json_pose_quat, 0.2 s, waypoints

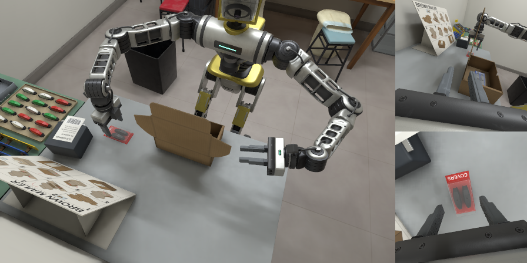R 549 -285 866, 1 0 -100, -100 -8 -1, 72. L 507 221 979, 27 -94 -19, -96 -28 1, 30. Base. Camera 898 233 1630, -51 -23 -83, -44 90 2
{"right": {"position": [0.549, -0.285, 0.866], "rotation": [0.003, -0.736, 0.677, -0.001], "gripper": 0.072}, "left": {"position": [0.507, 0.221, 0.979], "rotation": [0.385, 0.618, -0.462, 0.506], "gripper": 0.030}, "base": [0.000, 0.000, 0.000]}

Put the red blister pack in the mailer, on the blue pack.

{"right": {"position": [0.549, -0.285, 0.848], "rotation": [0.003, -0.733, 0.681, -0.001], "gripper": 0.068}, "left": {"rotation": [0.385, 0.617, -0.462, 0.507]}}
